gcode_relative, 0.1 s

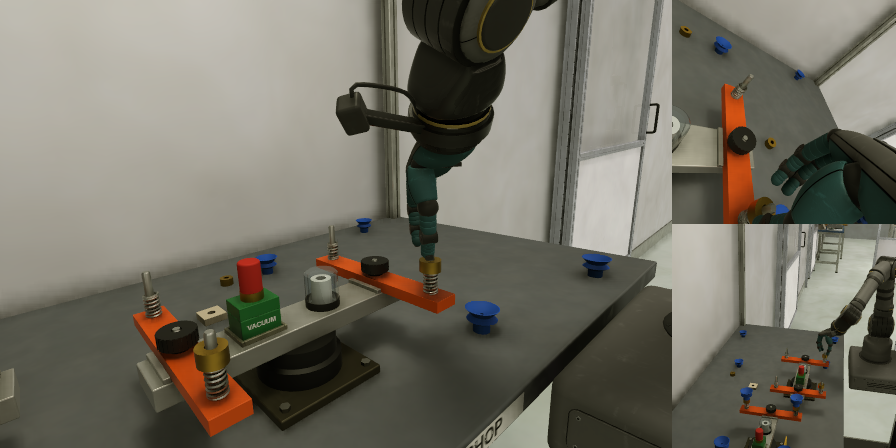R 295 202 133, 0 0 -100, 71 -70 0, 28, tips 13 18 105, 18 58 105, 3 59 105. Base. Camera 58 506 247, 76 -61 -23, -63 -77 -6

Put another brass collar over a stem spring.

G91 G1 X16.6 Y2.4 Z8.4 A0.0 B0.0 C2.5 S58.9
M100 (thumb) 0.0 -5.8 0.1
M100 (index) 0.0 5.7 0.1
M100 (middle) 0.0 5.8 0.1
